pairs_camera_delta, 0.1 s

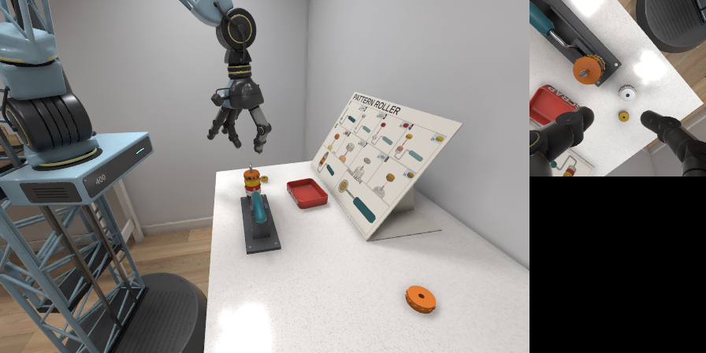R -51 -97 683, 7 88 47, -78 -25 57, 56, tips 0 -41 176, 30 124 158, 0 38 178, -30 124 157. Base. Camera 404, -6 -88 -47

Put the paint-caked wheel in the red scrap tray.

position x=+6 y=+22 z=-41 rotation rx=+0.0 ry=-0.1 rz=+0.4 grip=+1 thumb thumb_x=+0 thumb_y=+0 thumb_z=+0 index index_x=+0 index_y=+1 index_z=-2 middle middle_x=+0 middle_y=+0 middle_z=+0 ring ring_x=+0 ring_y=-1 ring_z=+1 | base forward=+0 left=+0 turn_left=+0.0
